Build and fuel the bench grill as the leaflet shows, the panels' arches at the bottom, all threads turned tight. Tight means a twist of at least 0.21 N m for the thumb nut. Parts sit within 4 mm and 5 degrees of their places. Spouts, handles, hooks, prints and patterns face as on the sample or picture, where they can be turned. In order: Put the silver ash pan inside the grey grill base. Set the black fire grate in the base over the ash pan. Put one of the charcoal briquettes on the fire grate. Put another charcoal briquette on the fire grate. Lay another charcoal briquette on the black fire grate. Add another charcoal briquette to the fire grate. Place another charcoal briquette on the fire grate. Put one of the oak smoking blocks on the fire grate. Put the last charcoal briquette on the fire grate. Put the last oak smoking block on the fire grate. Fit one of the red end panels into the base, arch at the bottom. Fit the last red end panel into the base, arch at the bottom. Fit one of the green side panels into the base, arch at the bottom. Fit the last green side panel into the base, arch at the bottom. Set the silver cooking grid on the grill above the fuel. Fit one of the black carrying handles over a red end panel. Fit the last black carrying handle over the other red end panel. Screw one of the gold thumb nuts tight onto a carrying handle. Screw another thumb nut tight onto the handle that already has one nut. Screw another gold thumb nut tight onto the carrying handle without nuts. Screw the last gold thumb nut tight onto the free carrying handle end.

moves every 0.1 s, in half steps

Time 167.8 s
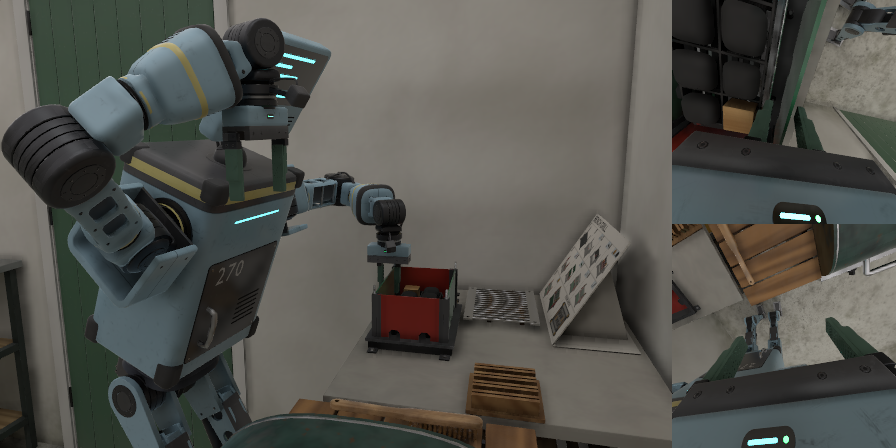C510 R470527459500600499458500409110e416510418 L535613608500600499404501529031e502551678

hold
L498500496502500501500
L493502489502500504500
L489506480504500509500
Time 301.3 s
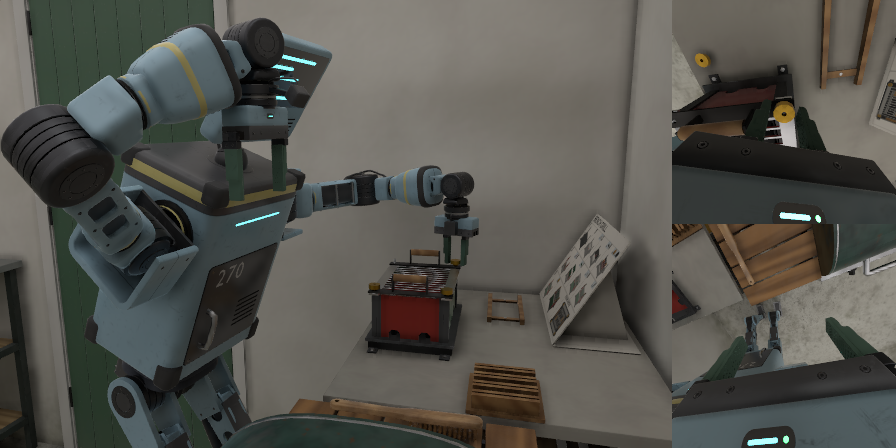C510 R470527459500600499458500409110e415509418 L582597615500600500585500447036e521550663

L500500500500388500500
L500500500500388500500
L500500500500392500500e500494500
L500500500500418500500
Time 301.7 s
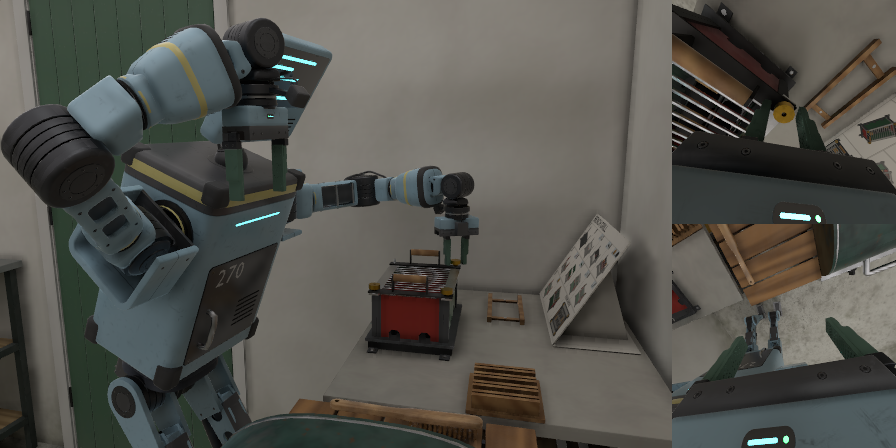C510 R470527459500600499458500409110e415509418 L582597615500600500597500526036e521550663

L500498500500448500464
L500500500500478500500
L500500500500502500500
L500500500500544500500
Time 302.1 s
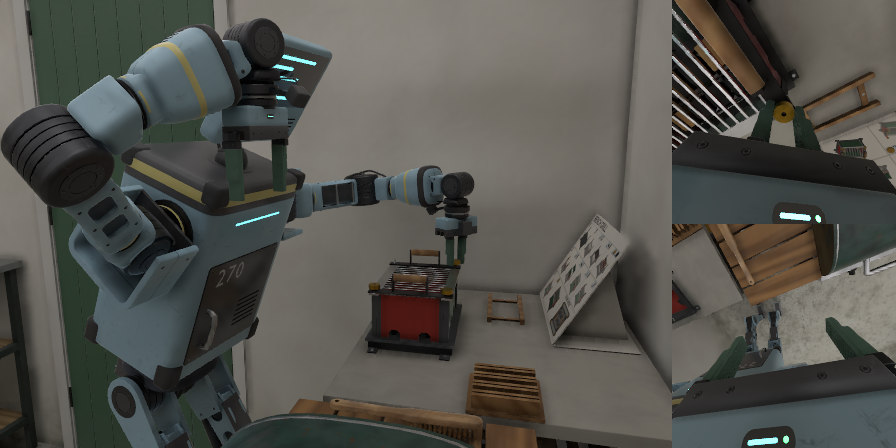C510 R470527459500600499458500409110e415509418 L582597615500600500588500547027e521550663

L500500500500584500500
L500500500500602500500
L500500500500604500500
L500500500500604500500e500496500
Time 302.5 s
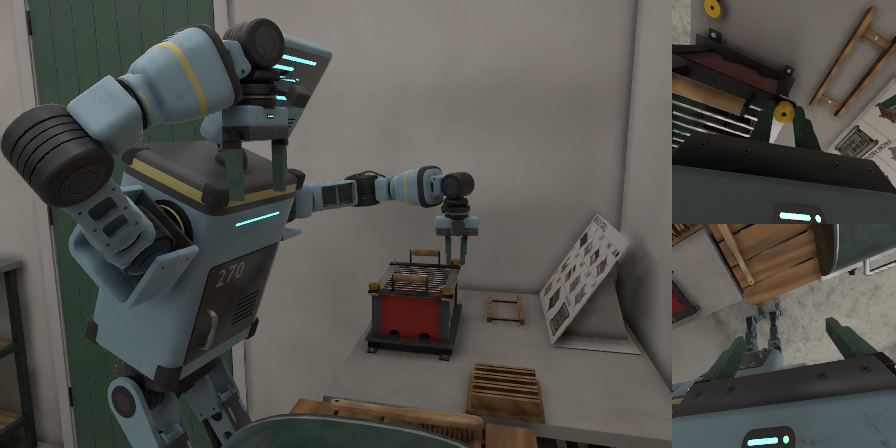C510 R470527459500600499458500409110e415509418 L582597615500600500599500489027e521550663

L500500500500604500500
L500500500500604500500
L500500500500606500500
L500500500500606500500
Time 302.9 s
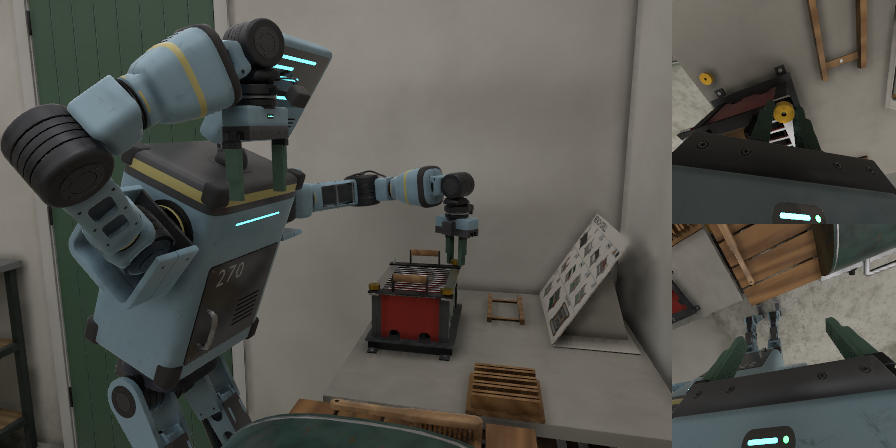C510 R470527459500600499458500409110e415509418 L582597615500600500556500417027e521550663

L500500500500606500500
L500500500500604500500e499494502
L500500500500604500500
L500500500500606500500
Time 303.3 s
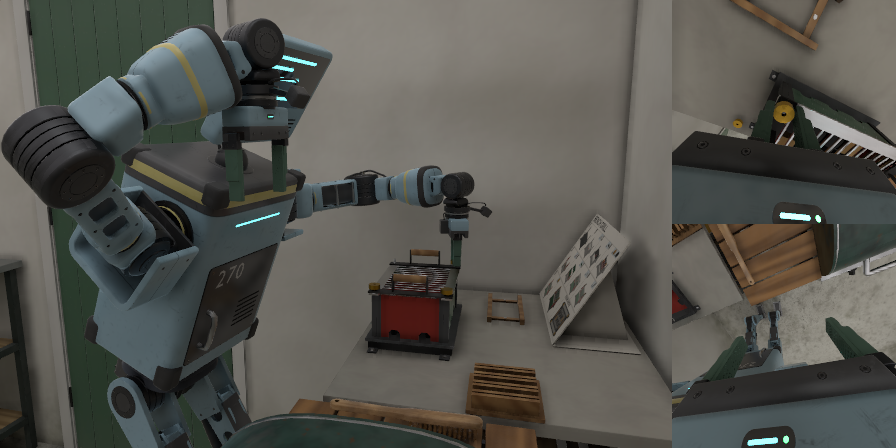C510 R470527459500600499458500409110e416510418 L582597615501600500492500400027e521550663

L500500500500606500500
L499500502500606500500
L499500502500606500500
L499500502500606500500e500494500
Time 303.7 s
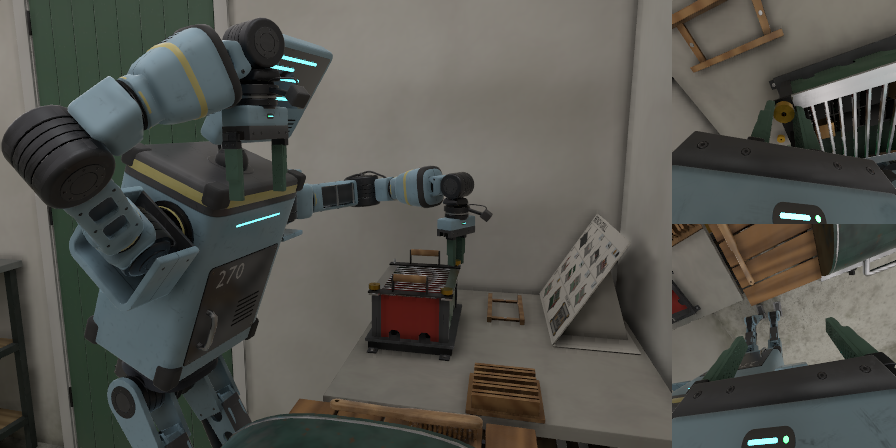C510 R470527459500600499458500409110e416510418 L582597615501600500418501443027e521551663

L500500500500604500500
L500500500500604500500
L499500502500604500500
L499500502500606500500
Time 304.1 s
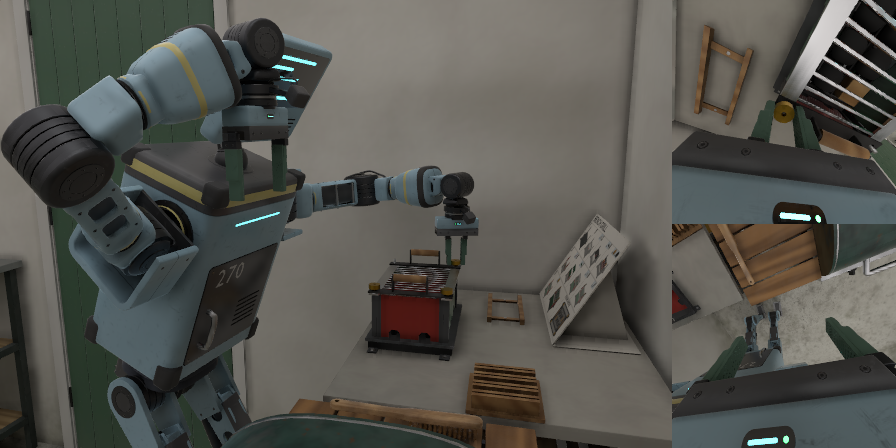C510 R470527459500600499458500409110e415509418 L582597615501600500401501516027e521550663

L499500502500606500500
L500500500500606500500e500496500
L500500500500606500500
L500500500500604500500
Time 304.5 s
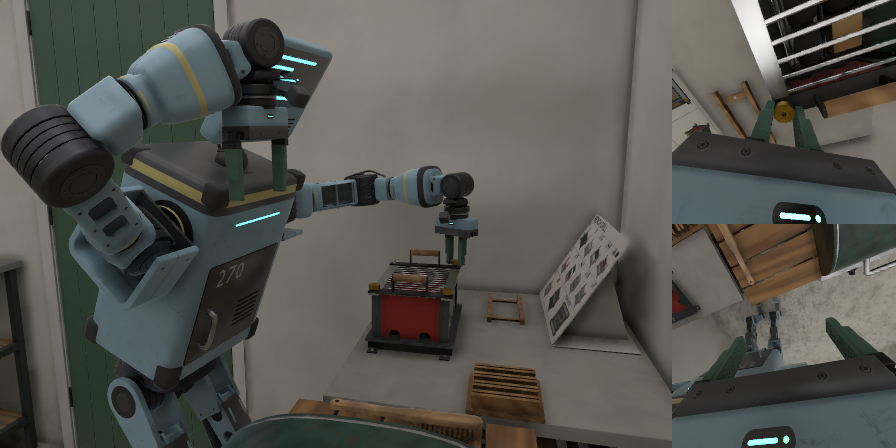C510 R470527459500600499458500409110e415510418 L582597615501600499441501581027e521550663

L500500500500604500500
L500500500500606500500
L500500500500602500500
L500500500500588500500e500494500
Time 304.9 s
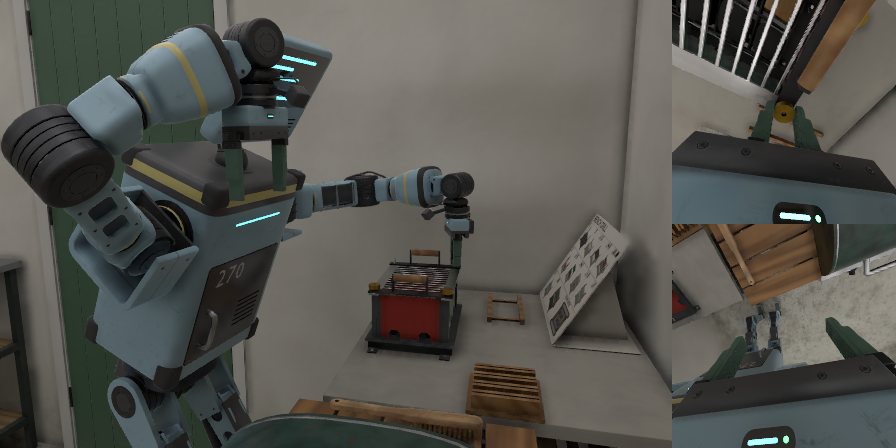C510 R470527459501600499458500409110e415509418 L582597615500600500513500599027e521551663

L500500500500570500500
L500500500500542500500
hold
hold
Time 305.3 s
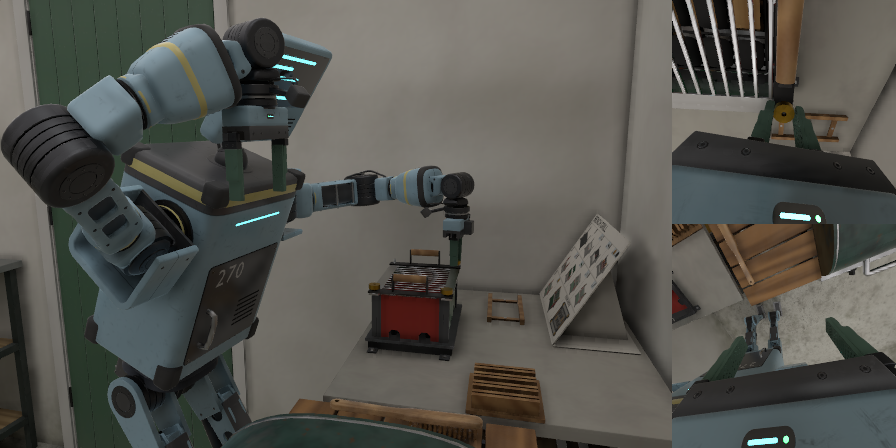C510 R470527459500600499458500409110e415509418 L582597615500600500545500589027e521550663

hold
L500500500500484500510
L500500500500464500509
L500500500500436500500
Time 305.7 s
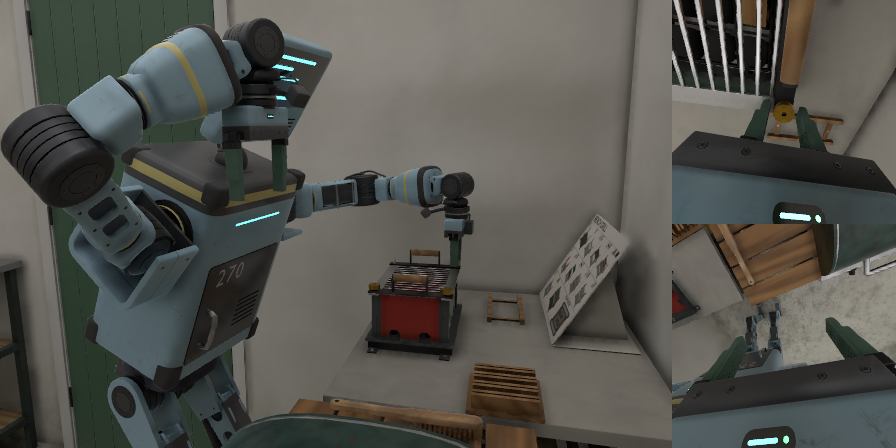C510 R470527459500600499458500409110e415509418 L582597615500600500534500594036e521550663

L500500500500410500500
L500500500500398500500
L500500500500394500500e500496500
L500500500500396500500
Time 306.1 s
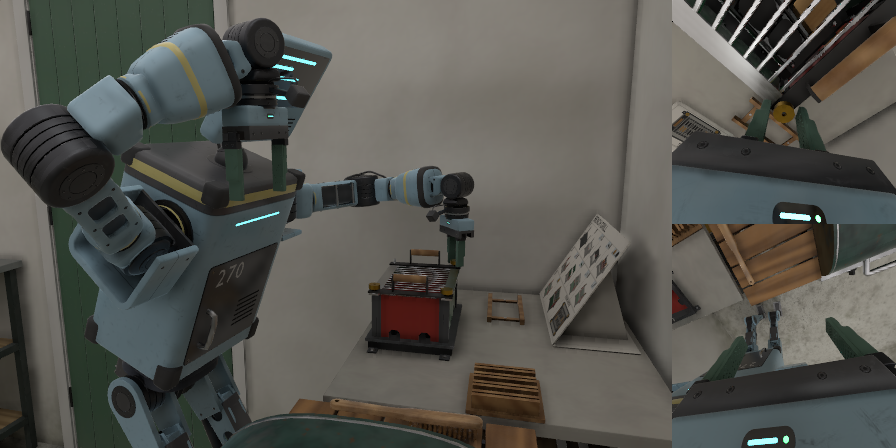C510 R470527459501600499458500409110e415509418 L582597615500600499464501593036e521550663

L500500500500396500500
L500502500500396500500
L500500500500396500500
L500500500500396500500e499496502
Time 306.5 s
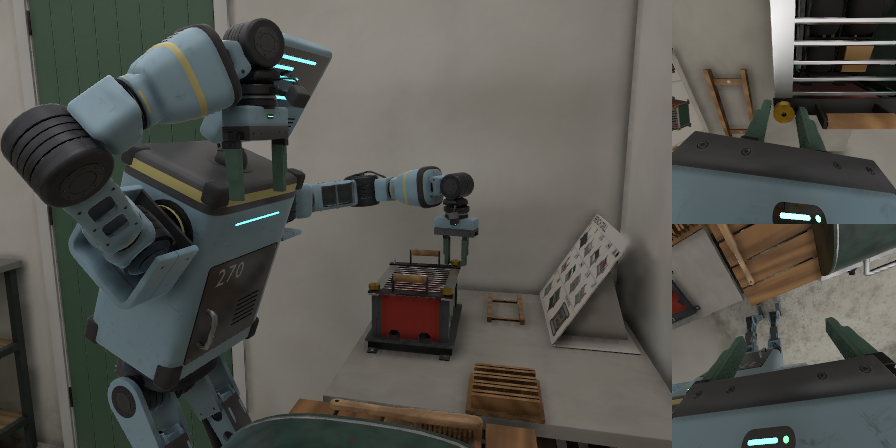C510 R470527459500600499458500409110e415509418 L582597615501600499410501543036e521551663

L500500500500394500500
L500498500499394502500
L500498500499394502500
L500502500500394500500
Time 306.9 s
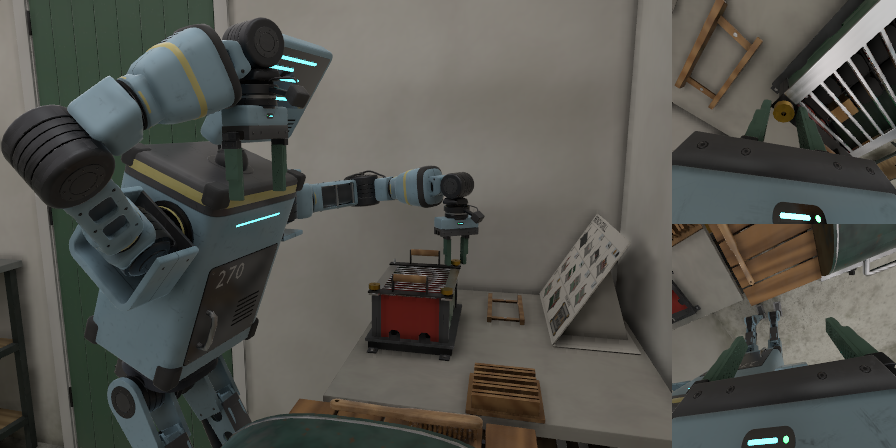C510 R470527459501600499458500409110e416510418 L582597615500600499403500476036e521550663

L500500500500396500500e500496500
L500500500500396500500
L500500500500394500500
L500502500500396500500
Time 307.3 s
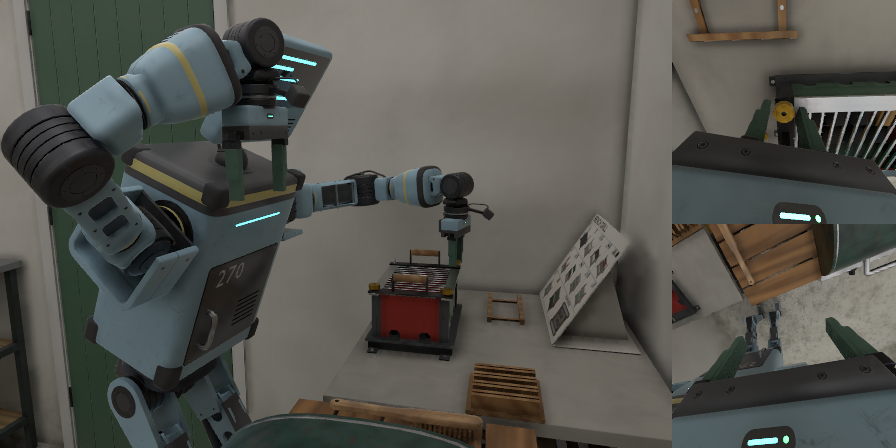C510 R470527459500600499458500409110e416510418 L582597615501600500455500410036e521550663

L500500500500394500500
L500500500499394502500e500496500
L500500500499396502500
L500498500500396500500
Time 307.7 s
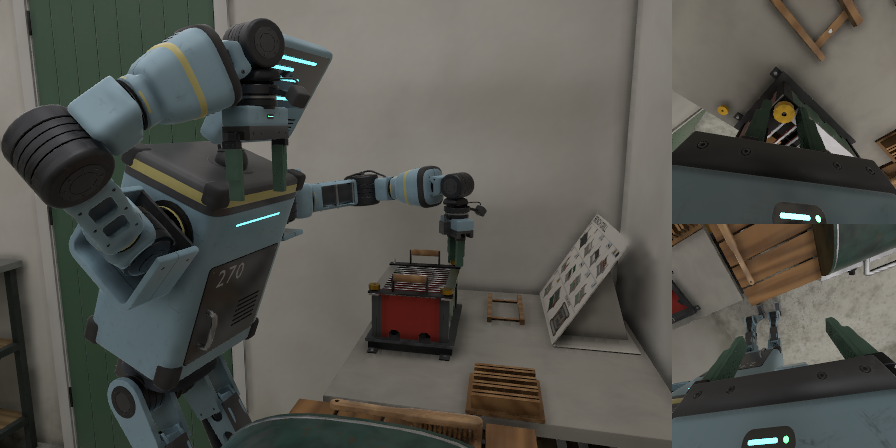C510 R470527459500600499458500409110e416510418 L582597615500600499531499405036e521550663

L500500500500396500500
L500500500500394500500
L500500500500396500500e500496500
L500502500500396500500
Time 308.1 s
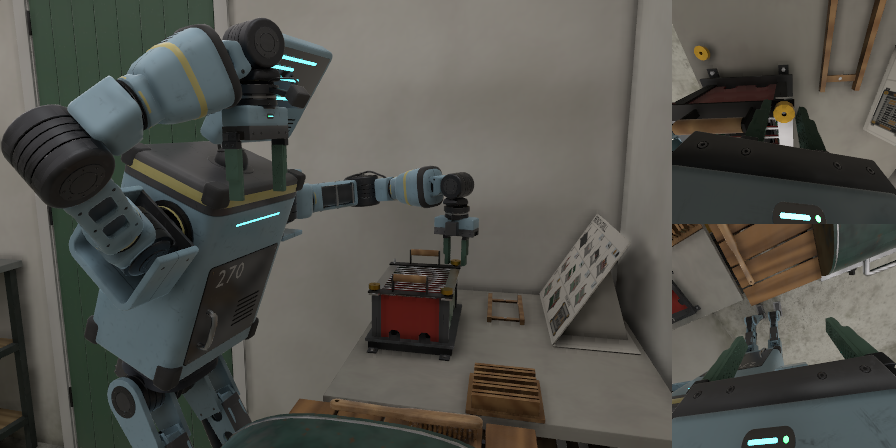C510 R470527459501600499458500409110e415510418 L582597615501600500588499453036e521550663

L500500500500396500500
L499500502500396500500
L500498500500398500500
L500500500500422500500
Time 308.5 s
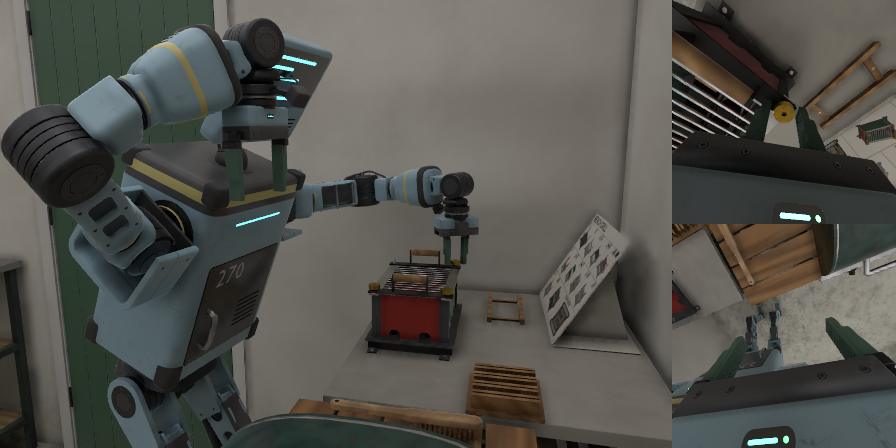C510 R470527459500600499458500409110e415509418 L582597616501600500596500528036e521550663

L500502500500452500464
L500500500500478500500
L500500500500502500500e500492500
L500500500500544500500
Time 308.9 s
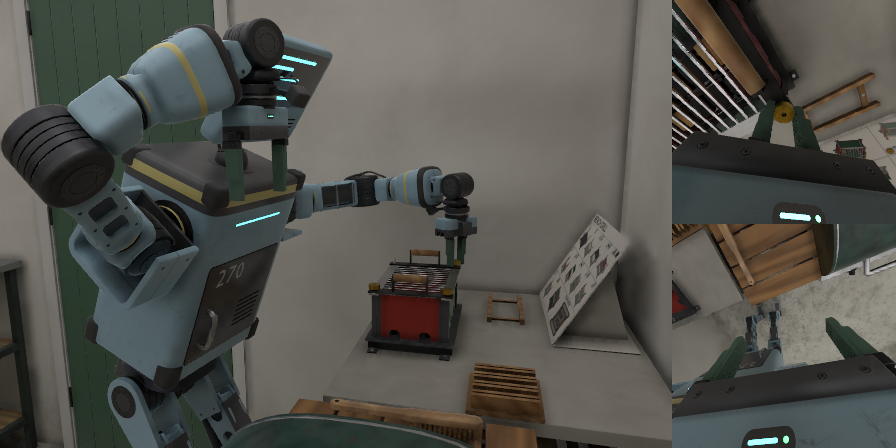C510 R470527459500600499458500409110e415509418 L582597616501600500588500548026e521550663

L500500500500584500500
L500500500500602500500
L500500500500604500500
L500500500500606500500
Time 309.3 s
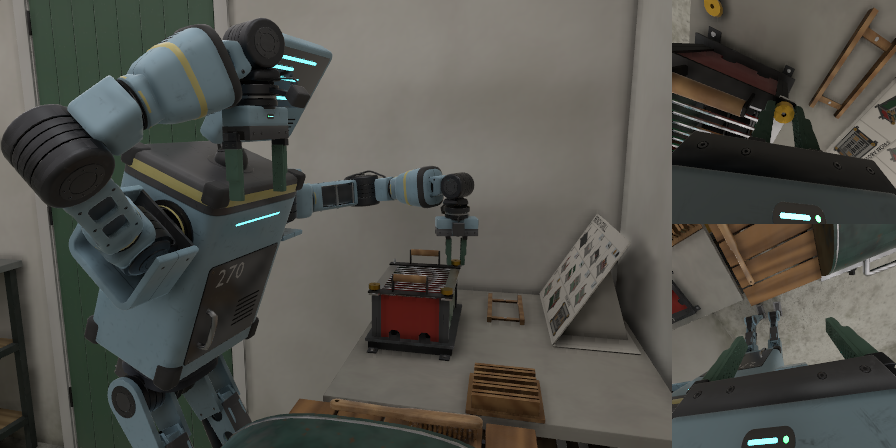C510 R470527459500600499458500409110e415509418 L582597616501600500600499490025e521550663

L500500500500606500500e500496500
L500500500500604500500
L498500499500606500500
L498500499500604500500
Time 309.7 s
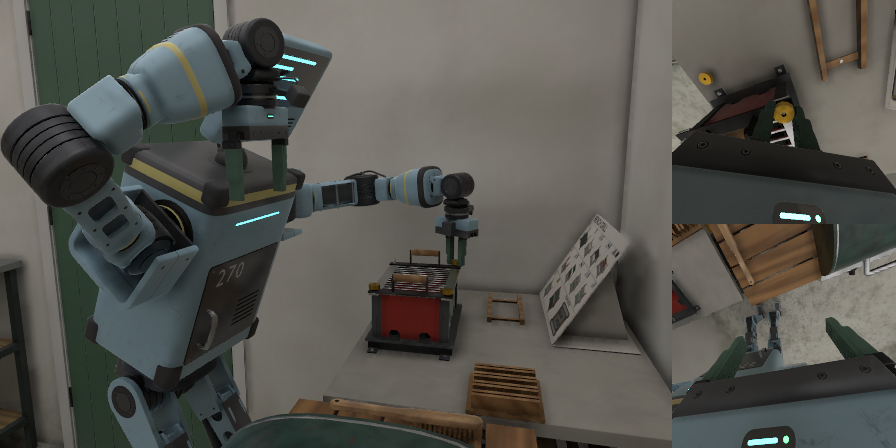C510 R470527459500600499458500409110e415509418 L582597615500600500557500418025e521550663

L498500499500606500500
L498500499500604500500
L498500499500604500500e499494502
L497500501500606500500
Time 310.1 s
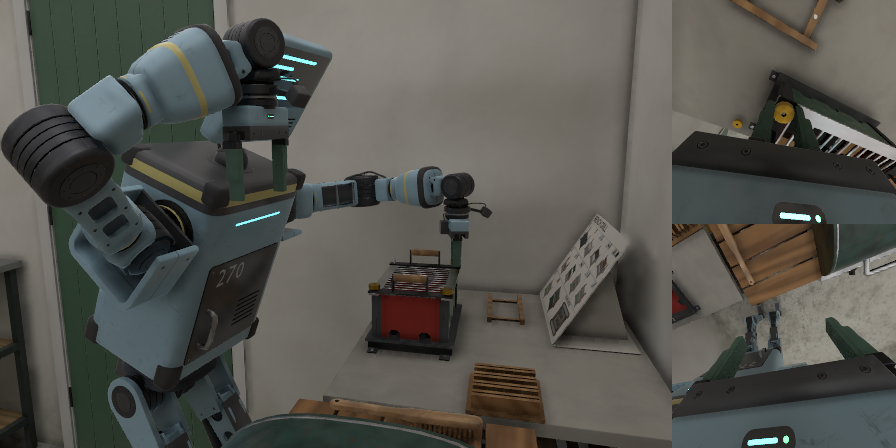C510 R470527459500600499458500409110e415510418 L582597615501600500483500402025e521550663

L499500502500606500500
L499500502500606500500
L499500502500606500500
L499500502500604500500
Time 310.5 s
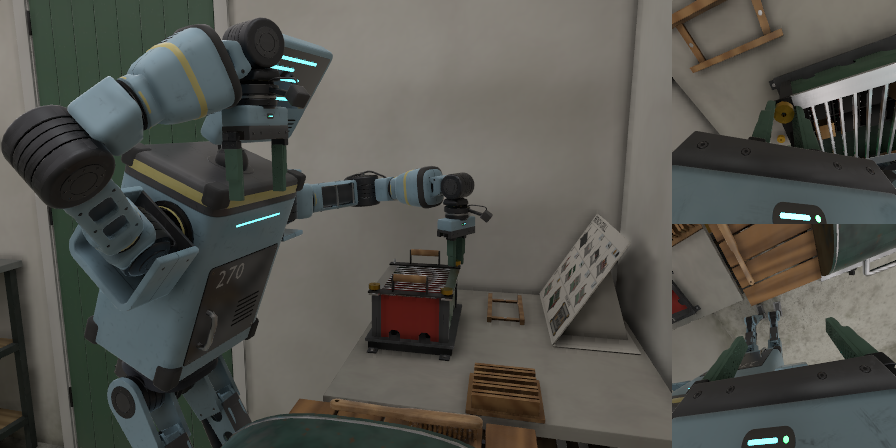C510 R470527459501600499458500409110e416510418 L582597615501600500424500435025e521550663

L499500502500604500500e500494500
L499500502500606500500
L499500502500604500500
L499500502500604500500
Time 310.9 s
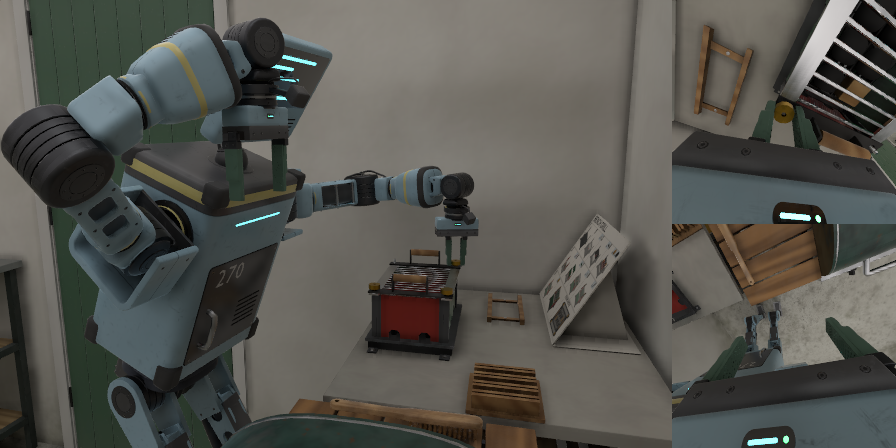C510 R470527459500600499458500409110e415509418 L582597615501600500400501506025e521550663

L499500502500606500500
L499500502500606500500
L499500502500604500500e500496500
L499500502500604500500
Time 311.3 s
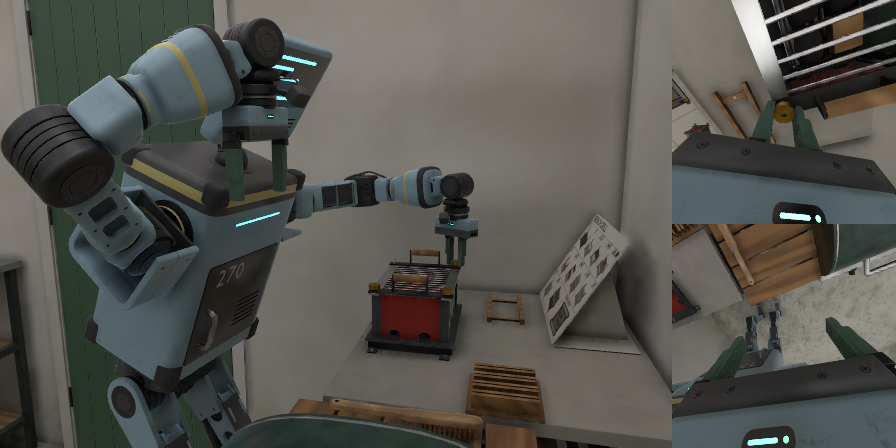C510 R470527459500600499458500409110e415509418 L582597615501600500433501575025e521550663

L500500500500604500500
L500500500500604500500
L500500500500602500500
L500500500500590500500
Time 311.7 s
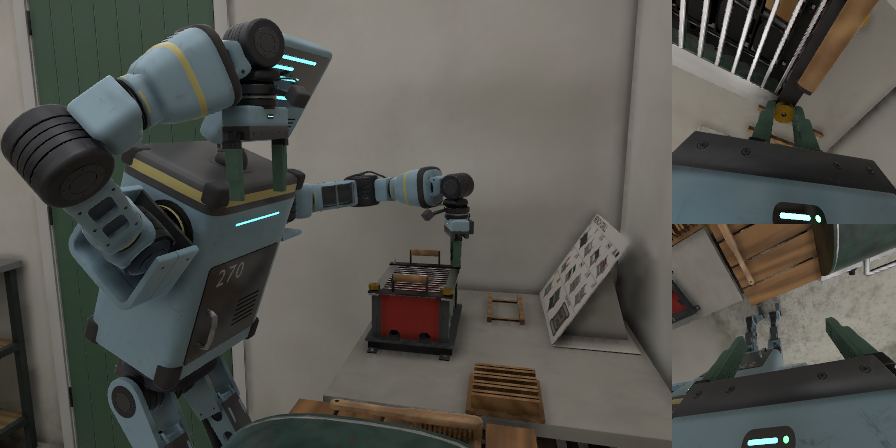C510 R470527459500600499458500409110e415509418 L582597615500600499513501599025e521551663

L500500500500570500500e500494500
L500500500500540500500
hold
hold
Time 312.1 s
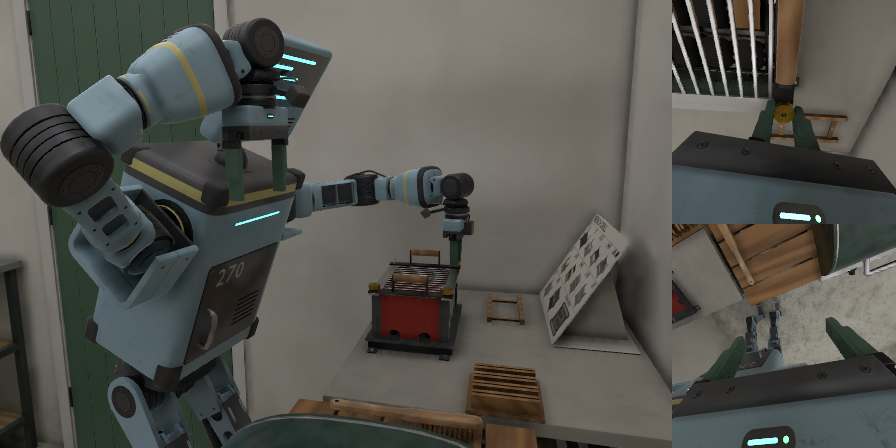C510 R470527459500600499458500409110e415509418 L582597615500600499545500589025e521550663

hold
L500500500500484500511
L500500500500464500500
L500500500500432500500
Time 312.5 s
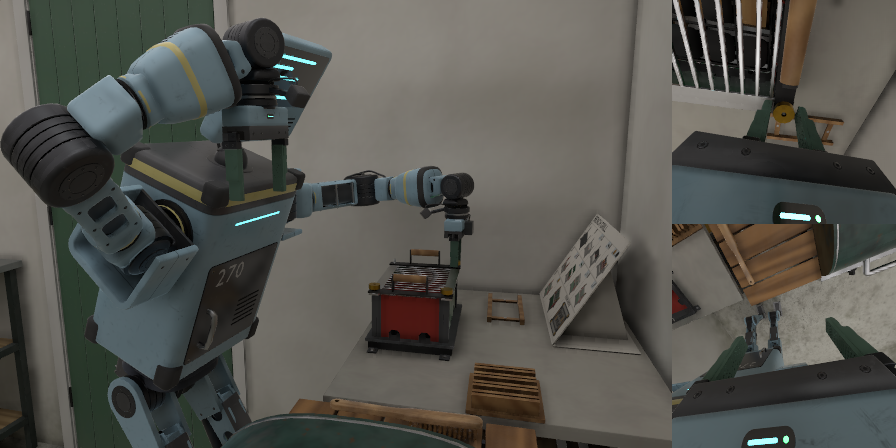C510 R470527459500600499458500409110e415509418 L582597615500600499534500594036e521550663

L500500500500404500500
L500500500500390500500
L500498500500388500500
L500500500502388501500e500494500
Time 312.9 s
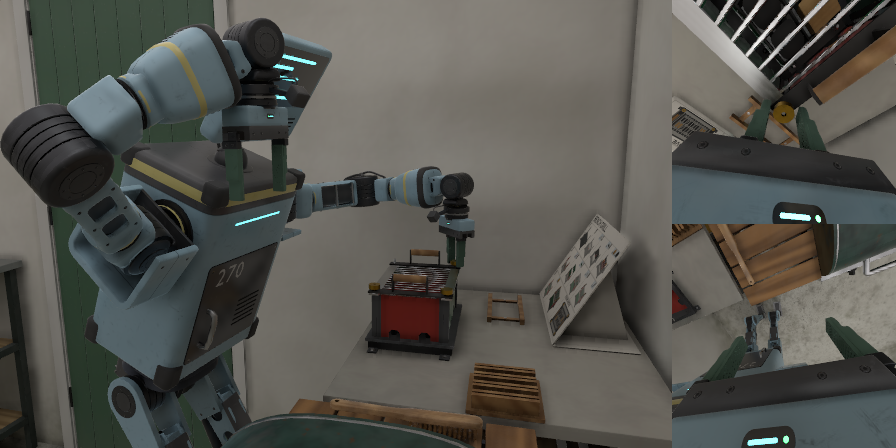C510 R470527459500600499458500409110e415509418 L582597615501600499469501595036e521551663

L500500500502386501500
L500498500500386500500
L500500500500388500500
L500502500500388500500
